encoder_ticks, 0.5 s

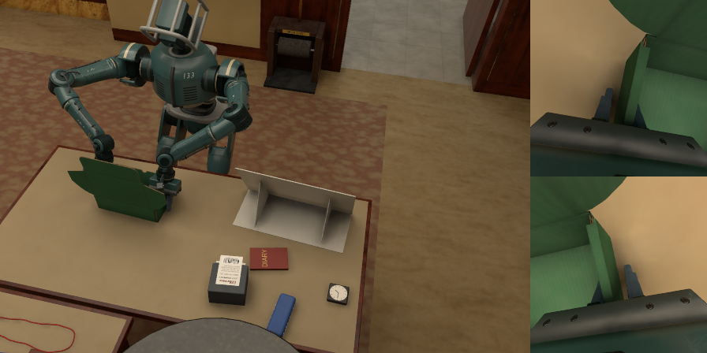R joints 104 32 -122 98 79 -58 71, 531 -157 23, 32 -2 -95, -2 -100 1, 22. L joints 104 22 -123 93 -97 56 -108, 538 95 23, 33 0 -94, -4 -100 -1, 22. Torso joints 313. Base. Camera 1647 741 1470, -68 -16 -72, -25 97 2
3229,2416,663,3165,2948,1388,2861,22,3237,2295,649,3106,943,2682,819,22,313,0,0,2048

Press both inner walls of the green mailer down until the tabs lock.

3211,2398,651,3153,2919,1394,2887,22,3222,2279,635,3096,917,2674,843,22,311,0,0,2048
